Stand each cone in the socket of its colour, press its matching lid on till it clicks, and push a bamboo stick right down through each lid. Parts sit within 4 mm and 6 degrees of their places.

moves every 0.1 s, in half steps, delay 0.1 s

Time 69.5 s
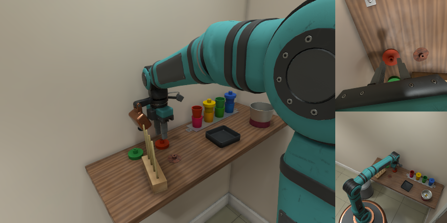C525 R484602420500600500560500420032

hold
R501506498
R501514498
R501524498
R500528497
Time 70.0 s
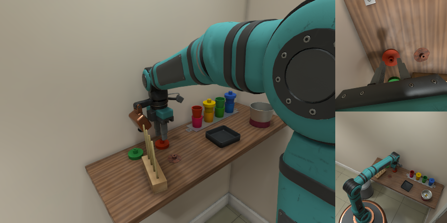C525 R484603420500600500560500420032

R500526497
R500520497500500500494
R501512498
R501508498500500500494
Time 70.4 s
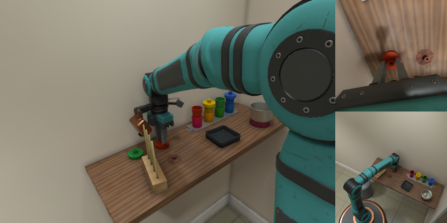C525 R484608420500600500560500420026

hold
R500500497500500500494
hold
R500496497501500498494
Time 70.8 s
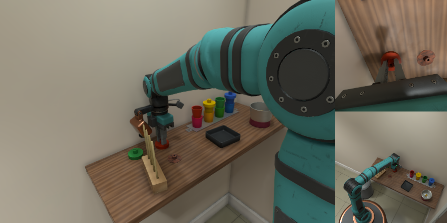C525 R484609420500600500560500420017

hold
hold
R501498498
hold
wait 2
